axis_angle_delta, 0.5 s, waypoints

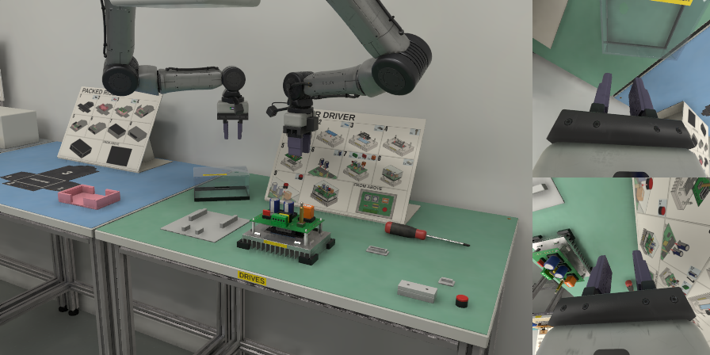R 309 -109 1032, 0 0 -100, 99 11 0, 35. L 364 174 1028, 0 0 -100, -64 77 0, 30. Base. Camera -843 -861 1349, 77 58 -28, 60 -80 1

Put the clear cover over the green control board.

right position: 0.0 -0.1 0.0; rotation: -1.00 0.00 -0.06 0.1
left position: 0.0 -0.1 0.0; rotation: -0.93 -0.36 0.00 0.1
base: -0.4 2.6 -2.7
